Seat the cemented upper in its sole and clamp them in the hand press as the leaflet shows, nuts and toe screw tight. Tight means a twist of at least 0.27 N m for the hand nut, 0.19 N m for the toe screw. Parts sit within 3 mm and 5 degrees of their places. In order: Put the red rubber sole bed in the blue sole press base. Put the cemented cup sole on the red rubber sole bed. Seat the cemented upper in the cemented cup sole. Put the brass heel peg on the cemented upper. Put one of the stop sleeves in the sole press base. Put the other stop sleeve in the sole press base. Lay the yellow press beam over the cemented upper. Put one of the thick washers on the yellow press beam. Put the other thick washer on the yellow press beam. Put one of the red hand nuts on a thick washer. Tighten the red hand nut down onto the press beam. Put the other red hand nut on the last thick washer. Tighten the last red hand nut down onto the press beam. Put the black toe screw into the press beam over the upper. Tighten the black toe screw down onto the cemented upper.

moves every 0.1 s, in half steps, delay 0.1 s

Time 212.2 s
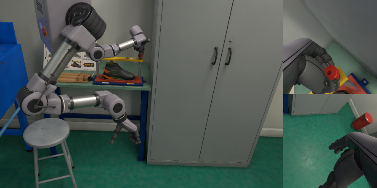C531 R487704479480595478580529552096t515488623i526605624m505606625r484606622l460602603e406629444 L506676675501600500481500402030t515475624i523430625m505429625r489460566l473463559e439643601

L498500499499572502500t502479493i499511497m500512496l500500497
L497500500500604500500t502477493m500512496r500500497
L497500500501614498500t502475492i499512497m500513496r500500497l500500498
L497500500500616500500t502473491m500514495l500500498
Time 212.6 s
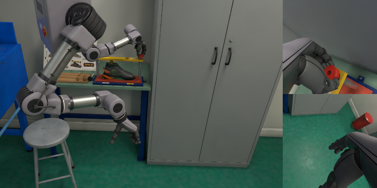C531 R487704479480595478580529552096t515488623i526605624m505606625r484606622l460602603e406629444 L506676675500600500435500424028t516474624i522432625m505430625r489460562l473463556e432645605

L497500500498614499500r500500497l500500498
L499500502498618499500t502475492i499511497m500512496l500500498
L499500502498616499500t502477492i499509497m500511496r500499497l500499498
L499500502498614499500t501479493i499509498m500510497l500499498
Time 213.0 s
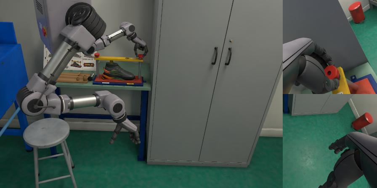C531 R486704479480595478580529552096t515488623i526605624m505606625r484606622l460602603e406629444 L506676675499600501400499496028t516474624i522432625m505431625r489460558l473463554e423641620

L500500503498614499500t501480494i499508498
L500500503498602499500t501481494m500509497r500499499l500499499
L502500501498580499500l500499499
L502500501497564500500i499508498r500499499
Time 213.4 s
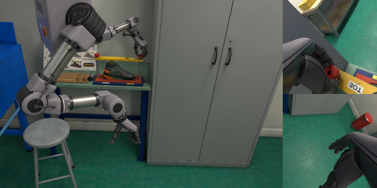C531 R487704479480595478580529552096t515488623i526605624m505606625r484606622l460602603e406629444 L505676675500600501423500564028t516474624i522432625m505431625r488458557l473461552e434628632

L503500502499558502500t500481495r500499499l500499499
L503498500500544500500t500491498i500504499m500504499
L502498497500524500500t500501500i500501500m500501500r500501501l500500501
Li500499500m500499500r500501501l500501501
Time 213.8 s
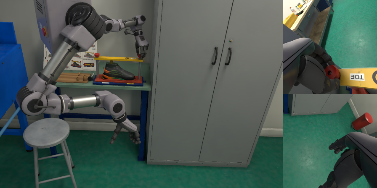C531 R487704479480595478580529552096t515488623i526605624m505606625r484606622l460602603e406629444 L505676676500600500448500585028t517475624i522432625m505431625r488457556l472460551e448612637

Lt499500500
L502500501500488500500t499500500i500499500m500498500
L503500500500468500500t499501500i500498500m500498500
L498502499500454500500t499505500i501495500m500495500r500500501l500500501
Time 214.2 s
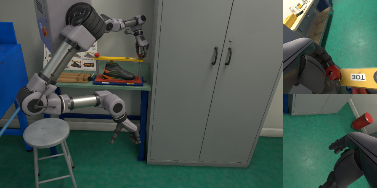C531 R487704479480595478580529552096t515488623i526605624m505606625r484606622l460602603e406629444 L506676676500600500446500584033t517478624i523430625m505429625r488458557l473461552e449611637

L500502497500448500500t498507500i501492500m500495500r500501505l500501504
L500500497500438500500i501495500m500495500r500501505l500501505
L501500498500416500500t499502500r500501506l500501505
L498502499500396500500r500501505
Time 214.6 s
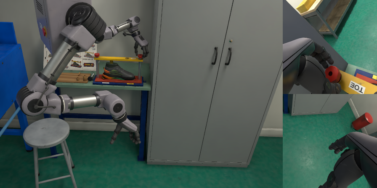C531 R487704479480595478580529552096t515488623i526605624m505606625r484606622l460602603e406629444 L506676675499600500417499556046t515484624i523423625m505424625r489459561l473462556e436626633

L500502497500384497500l500500502
L502502497500384497500r500500502
L503502500501386498500r500500501l500500501
L504500501500384500500
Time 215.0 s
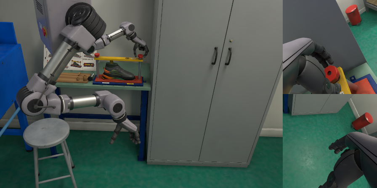C531 R487704479480595478580529552096t515488623i526605624m505606625r484606622l460602603e406629444 L506676675500600499402500480046t515484624i523423625m505423625r489460565l473462559e423641622

L503500500502384501500
L502500501502382501500t500497500i500502500m500502500
L503502500503382502500t500494500i500505500m500506500
L504500501503400502500t500491500i499508500m500509500
